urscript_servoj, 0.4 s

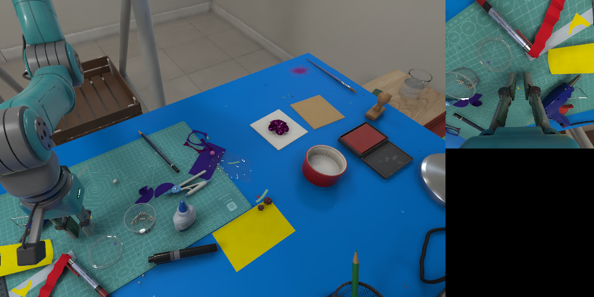R joints 12 28 87 0 -114 11, 915 -126 30, 2 -1 -100, -39 -92 0, 14. Camera 1226 -34 510, -53 37 -76, 55 84 3
servoj([0.2019, 0.4878, 1.5164, -0.0013, -1.9811, 0.1971])
rq_move(218)

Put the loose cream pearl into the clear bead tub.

servoj([0.2024, 0.4862, 1.4759, 0.0009, -1.9575, 0.1981])
rq_move(236)
